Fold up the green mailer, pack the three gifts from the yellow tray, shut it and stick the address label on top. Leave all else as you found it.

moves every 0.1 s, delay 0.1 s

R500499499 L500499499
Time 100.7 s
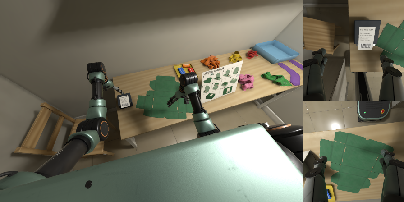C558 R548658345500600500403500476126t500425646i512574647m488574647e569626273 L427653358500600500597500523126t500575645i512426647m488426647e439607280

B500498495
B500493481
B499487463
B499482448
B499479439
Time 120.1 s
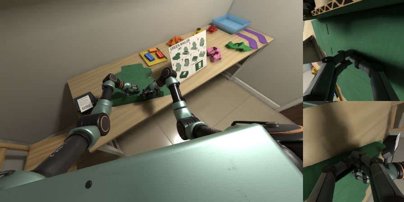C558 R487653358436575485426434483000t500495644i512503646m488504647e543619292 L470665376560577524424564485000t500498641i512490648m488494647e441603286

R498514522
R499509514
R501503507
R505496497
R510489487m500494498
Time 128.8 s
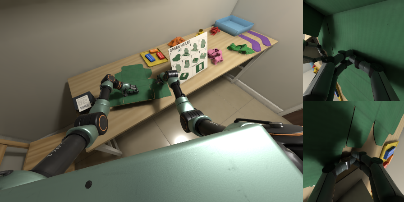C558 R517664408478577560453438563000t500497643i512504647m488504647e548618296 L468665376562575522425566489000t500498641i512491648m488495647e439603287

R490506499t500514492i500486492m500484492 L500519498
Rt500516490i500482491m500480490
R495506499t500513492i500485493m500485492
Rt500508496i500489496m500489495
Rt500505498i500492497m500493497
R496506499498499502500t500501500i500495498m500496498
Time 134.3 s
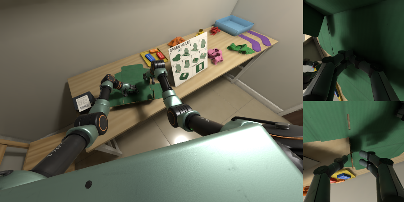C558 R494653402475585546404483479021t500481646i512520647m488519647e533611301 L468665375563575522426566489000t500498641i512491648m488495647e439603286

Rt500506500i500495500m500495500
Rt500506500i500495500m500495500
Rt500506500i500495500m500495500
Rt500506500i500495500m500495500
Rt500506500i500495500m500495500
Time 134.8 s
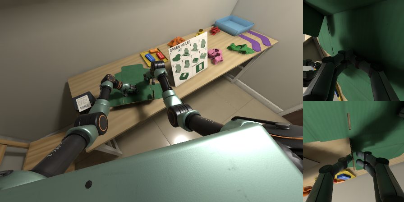C558 R494653402475585546404483479006t500489646i512513647m488512647e533611301 L468665375563575522426566489000t500498641i512491648m488495647e439603287

Rt500506500i500495500m500495500
Rt500501500i500495500m500495500
Rt500500499i500495500m500500499
Rt500507497i500497499m500495498
Rt500517492i500492496m500490495
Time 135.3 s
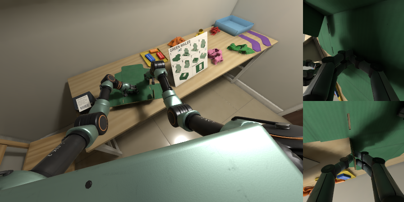C558 R494653402475585546404483479000t500491646i512508647m488510647e533611301 L468665376563575522426566489000t500498641i512491648m488495647e439603287

Rt500525487i500486492m500483492
R500501501498500500500t500525485i500483490m500480490
R501499498490498498500t500524486
R502497494482496497500t500523486
R502497490477496496500i500482491
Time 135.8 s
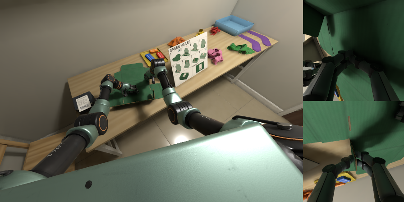C558 R495653400476591534404483479000t500494645i512508646m488509646e533606306 L468665375563575522426566489000t500498641i512491648m488495647e439603286

R503498486477496495500m500481492
R504501482480497496500
R504505480484498497500
R505508478487498497500
R505511479490498498500t500522487i500480489
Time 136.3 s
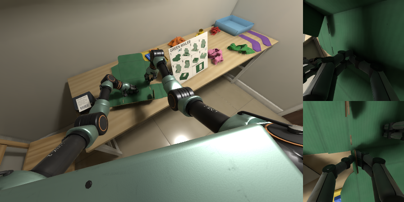C558 R496652393481598507404483479000t500495645i512509647m488509646e532597314 L468665375563575522426566489000t500498641i512491648m488494647e439603286

R504513482
R504515484
R503517485
R503518487t500521488i500478488
R502518490
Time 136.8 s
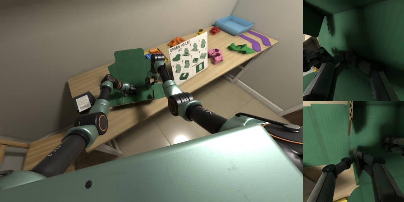C558 R498657386482598502404482479000t500496644i512510648m488509646e533603309 L468665375563575522426566489000t500498641i512491648m488494647e439603287

R502518492
R501518494497500499500
R501519495
R501519496t500519489i500477486
R501518496
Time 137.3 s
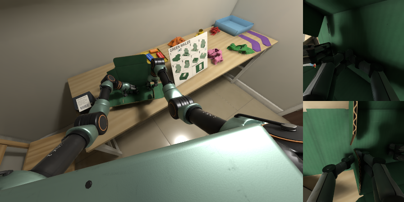C558 R498662384482598502404483479000t500497644i512510648m488509646e533605308 L468665376563575522426566489000t500498641i512491648m488494647e439603287

R501516497
Rt500521488i500480490m500480491
R501515497
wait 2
R501516497 L500520498
R501518497 L500521498
L500522498
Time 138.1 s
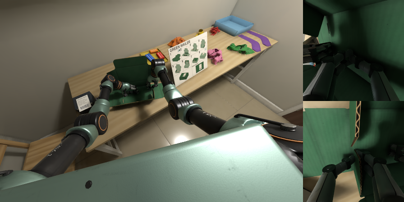C558 R498662384481598502404482479000t500498643i512511647m488510646e533605308 L468665376563575523425566489000t500498641i512491648m488494647e438602288

hold
hold
L498508498497498504500
L495494497496497504500
L492481497497498503500
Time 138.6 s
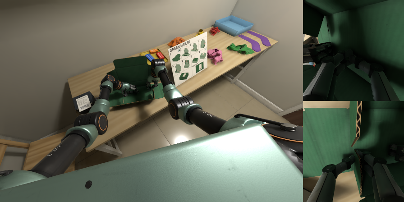C558 R498663383481598502404482479000t500498642i512512647m488511647e533605307 L467665375561576522424564487000t500499642i512492648m488495647e439605285

L487472497498498502500i500506498m500504498
L476473493t500499500i500504498
L466479489500499501500i500505498m500504498
L460488491503498502500t500498500i500506497
L457496495505496503500t500498499m500505498
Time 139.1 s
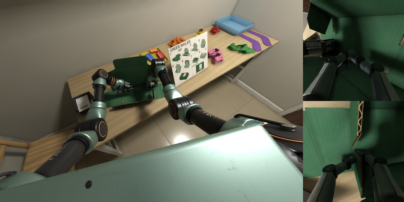C558 R498663383481598501404482479000t500499642i512512647m488511647e533605307 L455652370557579523423561483000t500502643i512496647m488497646e434610279

L456500497506495503500t500497499
L455501498507494504500t500499500i500505498m500504498
L455503498507494504500t500503502i500502499m500501499
L456503499507494504500t500504501i500501499m500500499
L455503499508494504500
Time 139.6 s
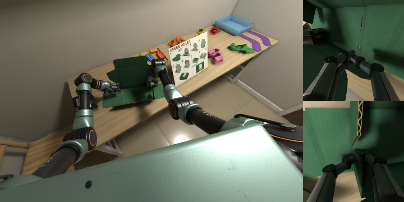C558 R499663383481598501404482479000t500499642i512512647m488511647e534605307 L431652369549578538420558482000t500502643i512496647m488497647e422614270

L457503500508495504500t500502501i500502499
L464506509506495503500
L475508521504496502500
L486510534504497501500t500502501i500503499
L498511541503498501500
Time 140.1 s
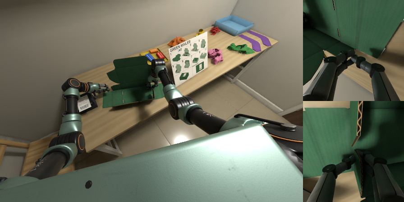C558 R499663383481598501404482479000t500499642i512512647m488511647e534605307 L412655375541576551419556482000t500503643i512495647m488496646e415610272

L513510531502498500500
L525507515501499498500
L527505498499501497500
L523502488498502497500
L519502479496503497500t500502501
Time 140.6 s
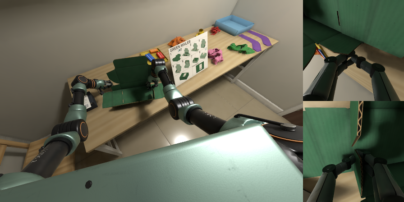C558 R499663383481598501404482479000t500499642i512512647m488511647e534605307 L420658383543573552421559483000t500503643i512496647m488496646e420608276

L518501475494505497500
L522500477493506496500
L527499481494505496500
L531499489495504497500
L533501497497503497500t500502501i500501499
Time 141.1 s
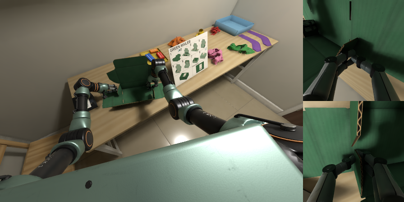C558 R499663383481598501404482479000t500499642i512512647m488511647e534605307 L433658371551575542423562483000t500503643i512497647m488496646e425614271

L534501507
L533501515500500498500t500501500
L526501520502498498500m500499500
L518501519504498497500
L510501512503498497500
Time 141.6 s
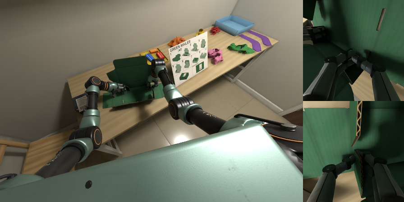C558 R498663383481598501404482479000t500499642i512512647m488511647e533605307 L448658376555573542426565483000t500504643i512497647m488497646e432613275

L502499504501499499500
L496492492498501501500
L490482482496504503500
L483474478494505503500
L477470480493505502500
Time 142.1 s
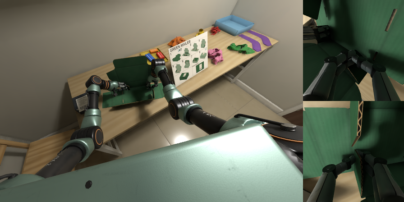C558 R498663383481598501404482479000t500499642i512512647m488511647e534605307 L447652373555574539425564484000t500504643i512497647m488496646e431614273

L477472477493504501500
L479477471494504501500
L484487462495504502500
L489494455495504502500
L494500452495503501500
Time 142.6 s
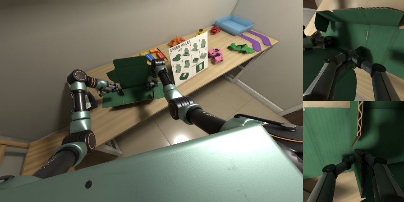C558 R499663383481598501404482479000t500499642i512512647m488511647e534605307 L437641356555579528422560483000t500504643i512497647m488496646e423618265

L496503450496502500500
L500508450i500502499m500501500
L503513452499501500500
L505524469
L506535490
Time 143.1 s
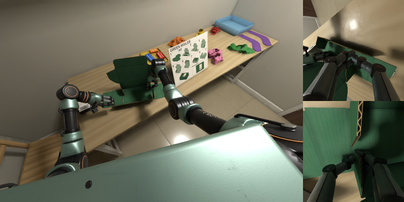C558 R499663383481598502404482479000t500499642i512512647m488511647e534605307 L436645330554581524421559483000t500505643i512497646m488496646e420626243

L506543501
L505541503
L504527501
L501510501
hold
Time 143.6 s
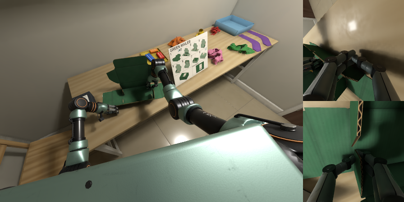C558 R499663383481598502404482479000t500499642i512512647m488511647e534605307 L438662329555580523421559483000t500505643i512497646m488497646e424627240

L500500501
L500499502
L494498512499501501500
L488495524497501502500
L487493530496502502500
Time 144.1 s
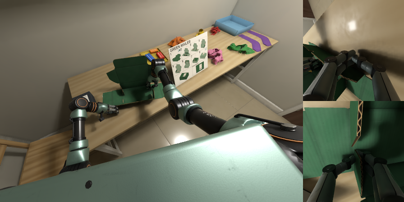C558 R498663383481598502404482479000t500499642i512512647m488511647e534605307 L436662332554581522420558483000t500505643i512497646m488497646e423626246

L490493531496502501500
L497491532496502500500
L504489533496503500500m500501500
L513490529497503499500
L520493524
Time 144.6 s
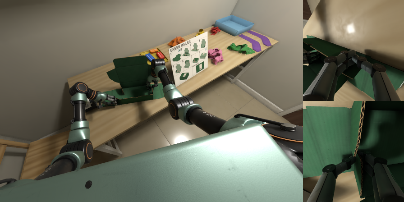C558 R499663383481598502404482479000t500499642i512513647m488511647e534605307 L435657348555583513419556483000t500505643i512497646m488498646e424617266

L526496517499500499500
L530498511499501497500
L530502505498501496500
L528504500498502496500
L525507495498502496500
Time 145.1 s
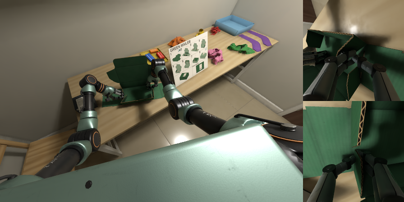C558 R498663383481598502404482479000t500499642i512513647m488511647e534605307 L448656354559580510422560483000t500505643i512498646m488497646e432615272

L522508493498502496500
L513505495
L505500498500500500500
L498487500502498503500
L493471502504496507500
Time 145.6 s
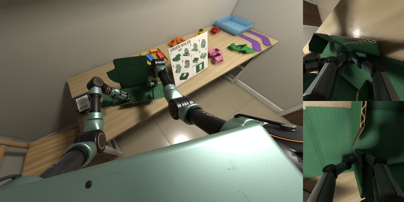C558 R498663383481598502404482479000t500499642i512513647m488511647e534605307 L456657352562578507424562483000t500505643i512498646m488497646e436617270

L490463510506494508500
L489464518506495506500
L492476515503497503500
L497491507
L500500502500500500500
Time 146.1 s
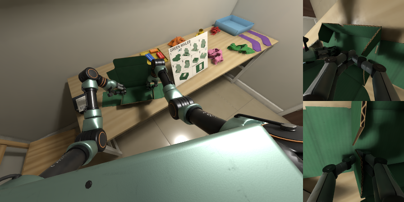C558 R498663383481598501404482479000t500499642i512513647m488511647e534605307 L451641357553583519419556482000t500505643i512498646m488497646e436615272

hold
hold
Lm500501499
hold
hold
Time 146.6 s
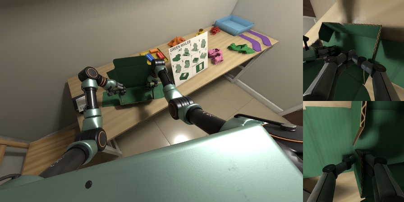C558 R498663383481598502404482479000t500499642i512513647m488511647e534605307 L451641357553583519419556482000t500505643i512498646m488497646e436615272

R501507499499496499500
R500499502499494500500
R500498502500496500500
hold
R501500498500499499500
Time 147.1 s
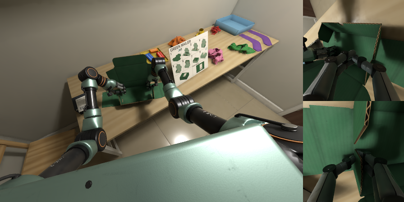C559 R498661383480598500405481474000t500498643i512513648m488511647e534604306 L451642356553583518419556482000t500505643i512498646m488497646e436615270

hold
hold
hold
hold
B499499500
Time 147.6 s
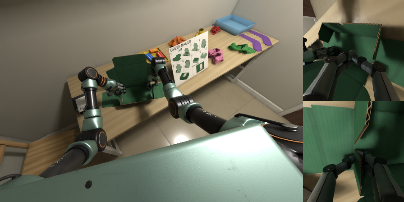C558 R498661383481598500405482473000t500498643i512512648m488511647e534604307 L451642356553583519419556482000t500505643i512498646m488497646e437615270

B492495500
B479487500
B467479500
B459474500
B458474500
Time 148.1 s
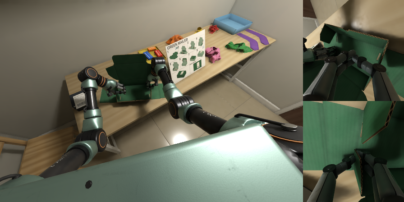C559 R499661382481598500405482473000t500498643i512512647m488511648e535605305 L452642355553583519419556482000t500505643i512498646m488497646e438615269

B465478500
B476485500
R497503502 B491495500
hold
hold
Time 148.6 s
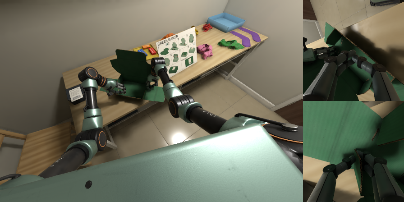C558 R498661384481598500406481473000t500498643i512512647m488511648e533604308 L451641357553583519419556482000t500505643i512498646m488497646e435615272

hold
hold
hold
hold
hold
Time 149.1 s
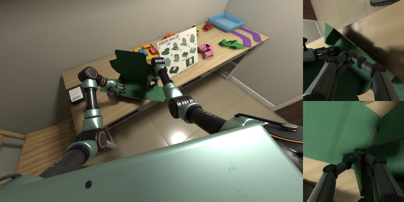C558 R498661383481598500405482473000t500498643i512512648m488511648e533604307 L451642356553583519419556482000t500505643i512498646m488497646e436615270

hold
L500499499
R501499499 L496499501501501501500
L477498509507504505500
R500499499 L457497517513507508500
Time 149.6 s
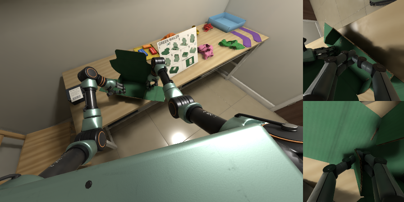C558 R498661383481598500405482473000t500498643i512512647m488511648e533604307 L447641358551583521417554487000t500505643i512498646m488497646e434615271

R500499498 L447496520515509509500
R500498498 L449498521514508510500
L456504524514508509500
L465511526513507508500
Ri500479491m500478489 L472519528511506507500
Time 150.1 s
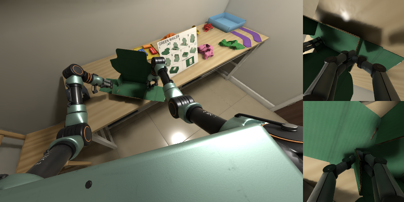C558 R499661383481598500405482473000t500498643i512512647m488511648e534604307 L422643371542584535409540512000t500505643i512498646m488497646e420608275

L481526526508504506500
L491536519505502504500
L500539509
L502532502
L502520498
